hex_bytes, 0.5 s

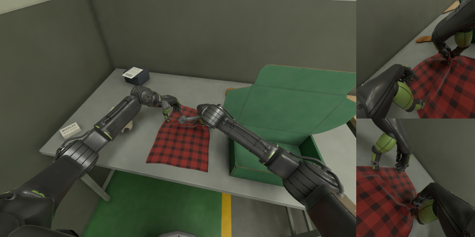R 111 546 490, 10 98 17, -8 -16 98, 0, tips 13 34 123, 21 46 124, 4 45 125, -12 47 122, -28 90 109. L -22 552 541, 20 98 -1, -62 12 -77, 59, tips 15 -10 124, 21 -84 125, 3 -84 125, -13 -85 122, -28 -87 110. Base. Head 12 47. Camera 597, 0 73 68, 100 0 0

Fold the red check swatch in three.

800800800800800800FFF80080080080080080080080080080080080080080080079E7DB8487907FC80B631800800800800800800800800800800800800800800800800800800800800
